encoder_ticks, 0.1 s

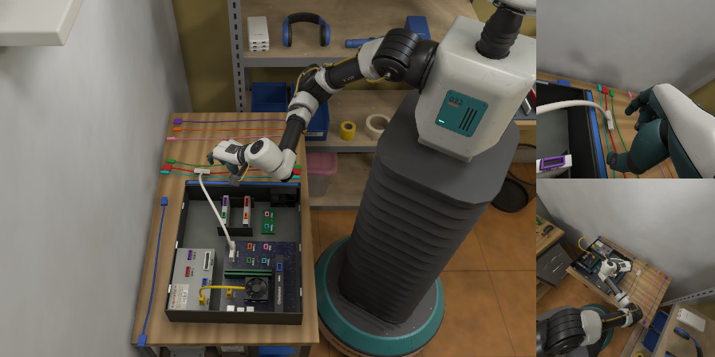R joints -20 44 111 -10 -101 103, 271 -548 143, -3 -26 -96, -3 -96 27, 40, tips 15 9 124, 15 84 125, 6 44 74, -10 40 66, -22 39 60. Torso joints 445. Base. Camera 896 8 1215, -50 -31 -81, -53 85 0
1824,2543,3310,1933,896,3216,40,15,9,124,15,84,125,6,44,74,-10,40,66,-22,39,60,445,0,0,2048

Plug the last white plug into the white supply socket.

1825,2541,3311,1931,894,3214,40,15,8,124,15,85,125,6,44,74,-10,41,66,-22,39,60,445,-16,-22,2058
